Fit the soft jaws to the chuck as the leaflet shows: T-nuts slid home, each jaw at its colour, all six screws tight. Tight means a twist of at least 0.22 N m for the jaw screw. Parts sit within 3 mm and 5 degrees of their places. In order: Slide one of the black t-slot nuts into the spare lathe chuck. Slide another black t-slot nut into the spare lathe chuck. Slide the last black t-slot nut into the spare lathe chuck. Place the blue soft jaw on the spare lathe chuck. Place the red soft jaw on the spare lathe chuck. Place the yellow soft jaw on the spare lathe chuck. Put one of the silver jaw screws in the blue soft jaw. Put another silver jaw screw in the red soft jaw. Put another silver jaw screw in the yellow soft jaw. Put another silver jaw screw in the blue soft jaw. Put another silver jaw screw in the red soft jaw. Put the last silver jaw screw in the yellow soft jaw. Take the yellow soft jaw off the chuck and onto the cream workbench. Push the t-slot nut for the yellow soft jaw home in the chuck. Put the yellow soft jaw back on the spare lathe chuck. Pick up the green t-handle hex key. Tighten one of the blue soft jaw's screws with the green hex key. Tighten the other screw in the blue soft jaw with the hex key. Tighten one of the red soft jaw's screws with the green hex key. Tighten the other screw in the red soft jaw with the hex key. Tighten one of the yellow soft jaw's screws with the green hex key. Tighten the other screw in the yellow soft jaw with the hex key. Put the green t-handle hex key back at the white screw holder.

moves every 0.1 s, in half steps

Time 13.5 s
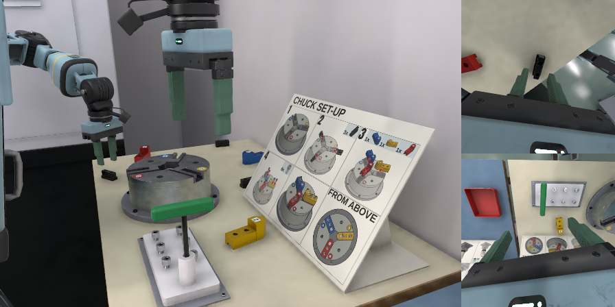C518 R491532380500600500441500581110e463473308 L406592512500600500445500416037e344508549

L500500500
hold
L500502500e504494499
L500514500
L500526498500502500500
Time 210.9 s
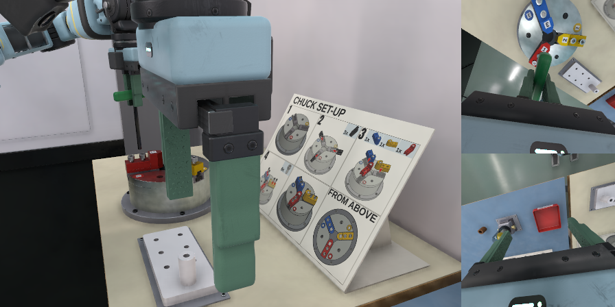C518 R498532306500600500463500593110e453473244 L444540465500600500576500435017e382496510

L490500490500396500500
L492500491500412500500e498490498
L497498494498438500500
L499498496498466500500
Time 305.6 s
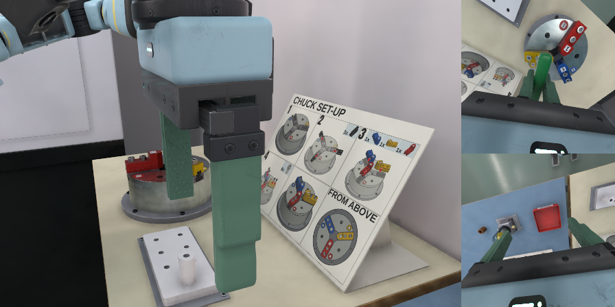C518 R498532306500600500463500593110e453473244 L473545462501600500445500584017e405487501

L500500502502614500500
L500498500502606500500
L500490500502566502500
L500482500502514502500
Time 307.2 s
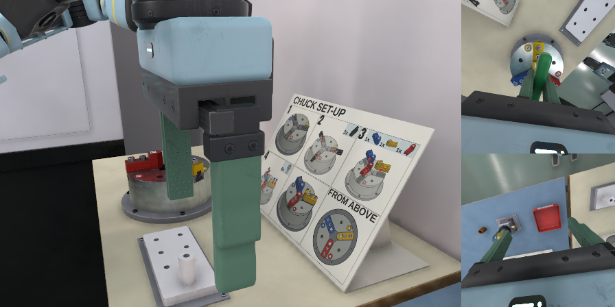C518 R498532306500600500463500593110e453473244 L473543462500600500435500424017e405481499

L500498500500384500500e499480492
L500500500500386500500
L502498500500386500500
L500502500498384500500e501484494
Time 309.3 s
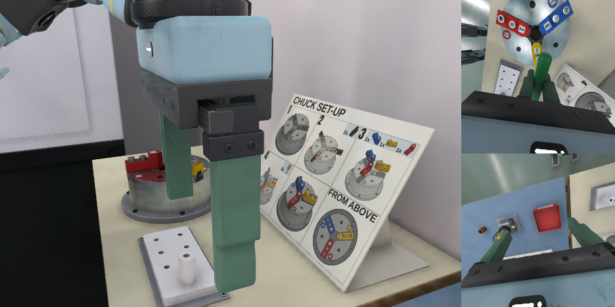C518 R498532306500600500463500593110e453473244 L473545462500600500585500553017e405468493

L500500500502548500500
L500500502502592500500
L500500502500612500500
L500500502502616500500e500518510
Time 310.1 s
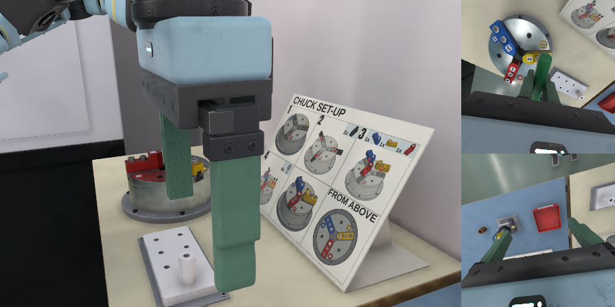C518 R498532306500600500463500593110e453473244 L473545462500600500553500415017e405476497

L500500500502616500500
L500500500502616500500e501514506
L500500500502616500500
L500500500502616500500
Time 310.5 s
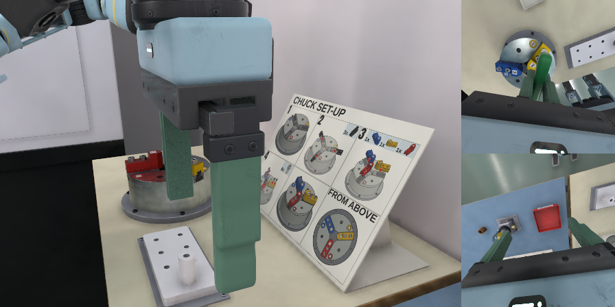C518 R498532306500600500463500593110e453473244 L473545462500600500467500406017e406479498

L498500500502614500500e499510504
L498500502500614500500
L498500502502616500500
L498500500502616500500e502510502
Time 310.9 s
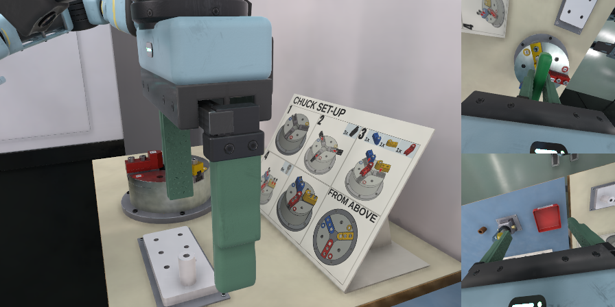C518 R498532306500600500463500593110e453473244 L473545462501600500406500466017e405483500

L500500500502616500500
L500500500502616500500
L498500500502614500500e502508502
L498500500502614500500
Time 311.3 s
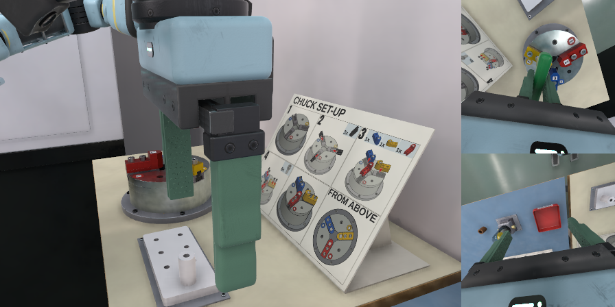C518 R498532306500600500463500593110e453473244 L473545462501600500414501551017e405485500

L498500500502616500500
L498500502502616502500e502508502
L498500502502614502500
L498500502502606502500
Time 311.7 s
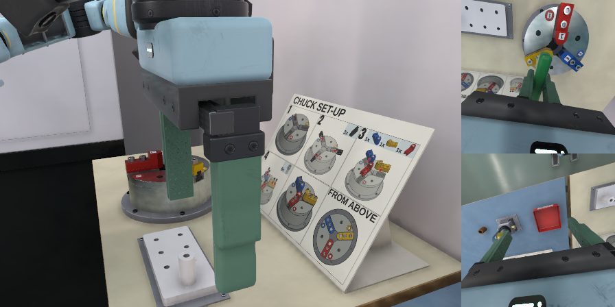C518 R498532306500600500463500593110e453473244 L473545462500600500484500599017e406487501

L498490500502566502500e500498498
L498482500500516502500e499488496
L500484500500456502500e499484496
L502498500500406500500e502490498
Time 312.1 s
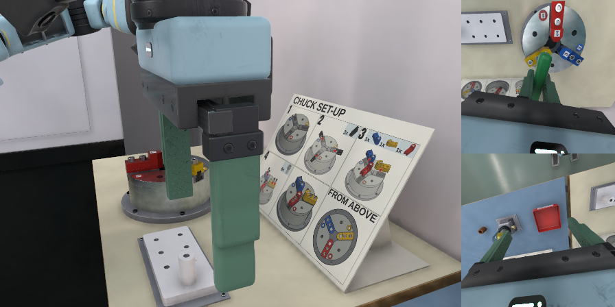C518 R498532306500600500463500593110e453473244 L472543462500600500478500598017e406486500

L502498500500388500500
L500498500498386500500
L500500500498384500500e497486496
L500500500500384500500
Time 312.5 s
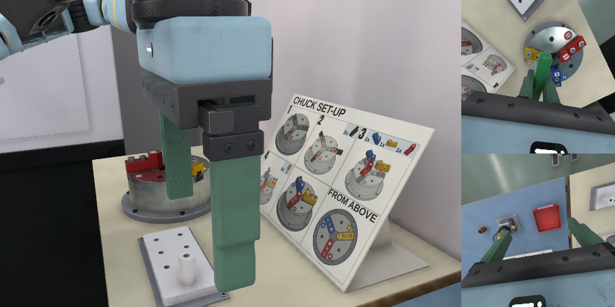C518 R498532306500600500463500593110e453473244 L473543462500600500410500545017e405484500

L500498498500386500500
L502500498498386500500e501488496
L502498500500384500500
L500498500500384500500
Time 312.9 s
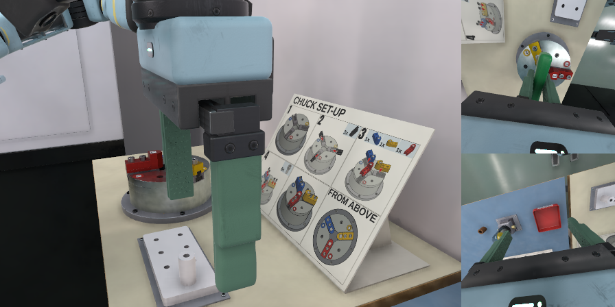C518 R498532306500600500463500593110e453473244 L473543462500600500409500459017e405481499

L500500500500384500500e497484496
L500500500498384500500
L500498500498386500500
L500498500500386500500e495482495
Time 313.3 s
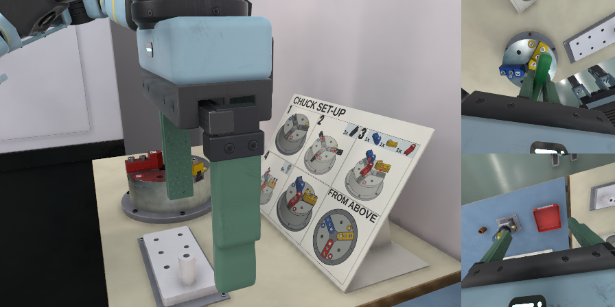C518 R498532306500600500463500593110e453473244 L473543462500600500474500404017e405479498

L500500500500384500500
L500498500500384500500
L500500500500384500500e501482492
L500500500498384500500
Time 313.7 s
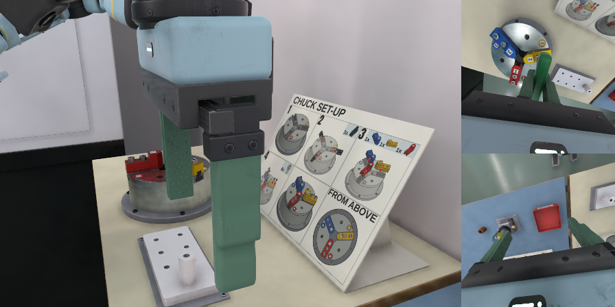C518 R498532306500600500463500593110e453473244 L473543462500600500559500419017e405475497

L500498500498384500500e498478490
L500498502498386500500
L502498500500386500500
L500504500498384502500e502478487
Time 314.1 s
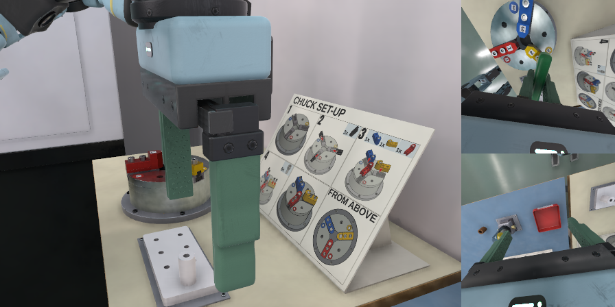C518 R498532306500600500463500593110e453473244 L473543462500600500600500494017e405471495

L500502500498384500500
L500502500500392500500
L498504500500434500500
L500506500500478500500
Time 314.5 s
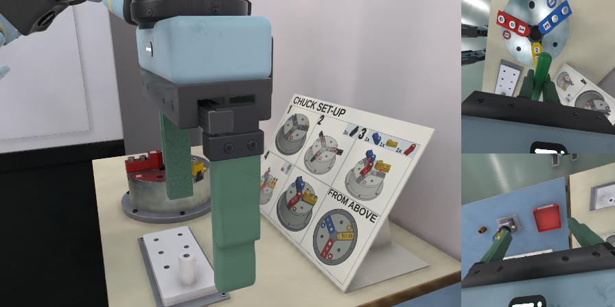C518 R498532306500600500463500593110e453473244 L473544462500600500584500554017e405467492

L500508500
L500508500
hold
L500502502500500500500
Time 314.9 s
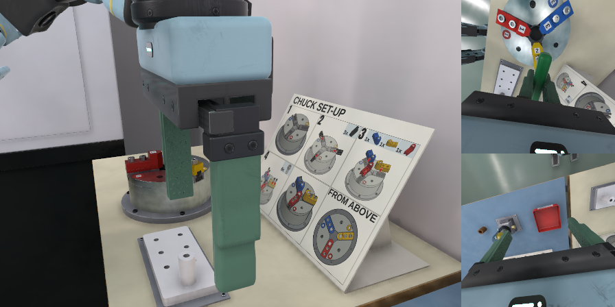C518 R498532306500600500463500593110e453473244 L473545462500600500584500554017e405467493

hold
hold
L500498500502548500500e498524514
L500498500502598500500
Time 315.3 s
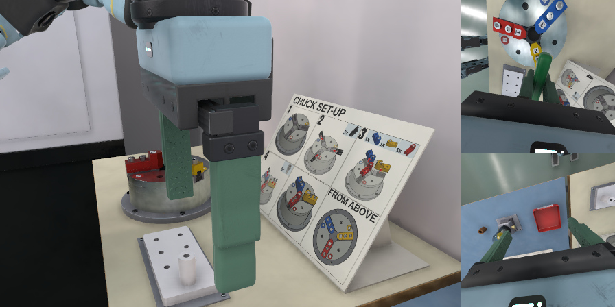C518 R498532306500600500463500593110e453473244 L473545462500600500595500531017e405470494

L500500502502614500500
L500500502502614500500
L500500502502616500500
L500500500502616500500e501514506
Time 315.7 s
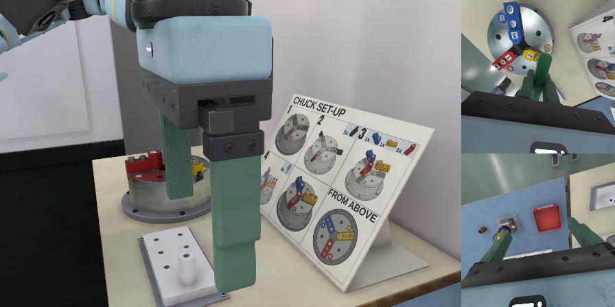C518 R498532306500600500463500593110e453473244 L473545462500600500584500446017e405476497

L500500500502616500500
L500500500502616500500
L500500500502614500500e501512504
L500500500502614500500
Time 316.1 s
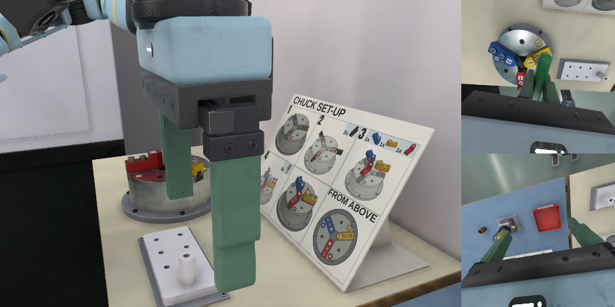C518 R498532306500600500463500593110e453473244 L473545462500600500512500401017e405479498

L500500500502616500500
L500500500502616500500e501512504
L498500500502616500500
L498500500502616500500
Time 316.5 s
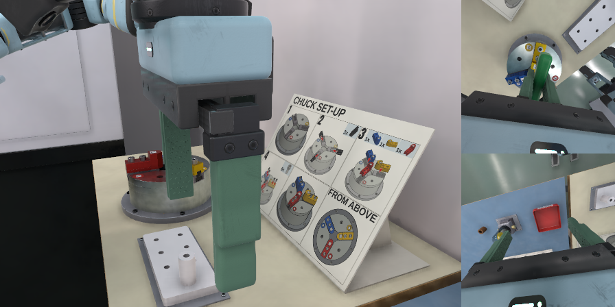C518 R498532306500600500463500593110e453473244 L473545462500600500430500429017e406482499

L498500500502616500500e501510504
L498500502502614500500
L500500500502614500500
L500500500502616500500e504506499
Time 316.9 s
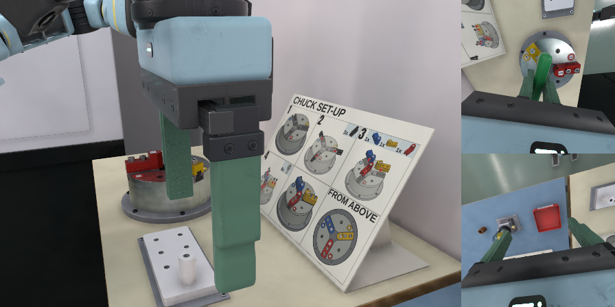C518 R498532306500600500463500593110e453473244 L473545462500600500400500509017e406485500

L498502500502616500500
L498502502502616500500
L498500502502616500500e502510502
L500500502502614502500
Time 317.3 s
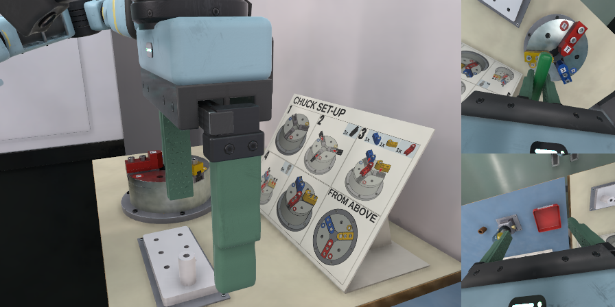C518 R498532306500600500463500593110e453473244 L473546462501600500444501583017e405487501

L500500500502614500500
L498500502502608500500e500504500
L498490500502568500500
L498482500502514500500
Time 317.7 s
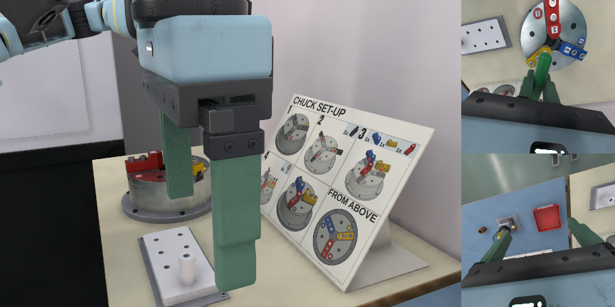C518 R498532306500600500463500593110e453473244 L472544462501600500502500600017e405488501

L500486500500454502500
L502494500498408502500
L502500500498388500500e500488498
L500500500500386500500
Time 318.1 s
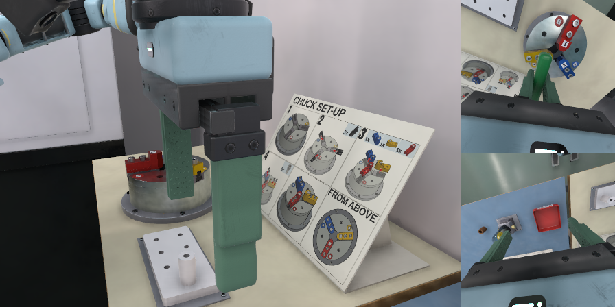C518 R498532306500600500463500593110e453473244 L473543462500600500438500579017e406486500

L500498500500386500500
L502496498498384500500e497486496
L500500498498384500500
L500500500500384500500
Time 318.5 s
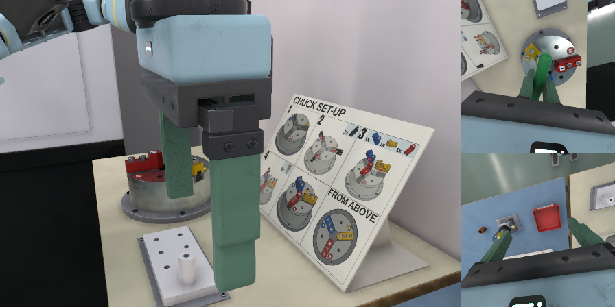C518 R498532306500600500463500593110e453473244 L473543462500600500400500502017e405484500

L500502500500384500500e499486496
L502498500498386500500
L500498500498386500500
L500500500500384500500e499486496
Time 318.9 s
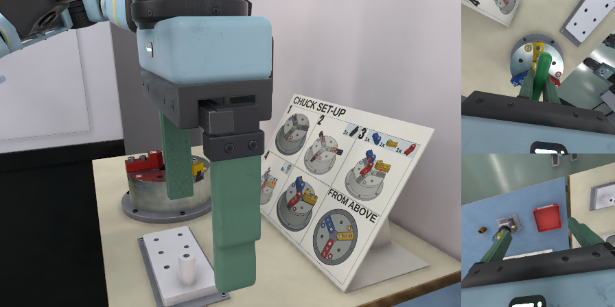C518 R498532306500600500463500593110e453473244 L473543462500600500435500424017e405481499

L500500500500384500500
L500498500500384500500
L500498500498384500500e499480492
L500500500498384500500
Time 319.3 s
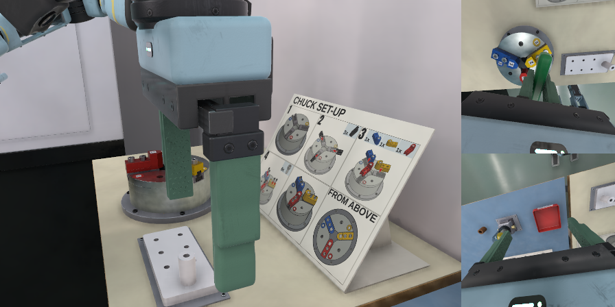C518 R498532306500600500463500593110e453473244 L473543462500600500519500402017e405478498

L500498502500386500500
L500500500500386500500
L500500500498384500500e502480489
L500498500498384500500
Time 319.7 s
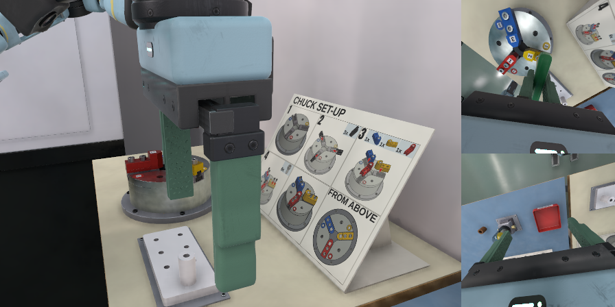C518 R498532306500600500463500593110e453473244 L473543462500600500588500452017e405474496

L500498500498384500500
L500502500498386500500
L500504500500386502500e502478487
L500502500500392502500
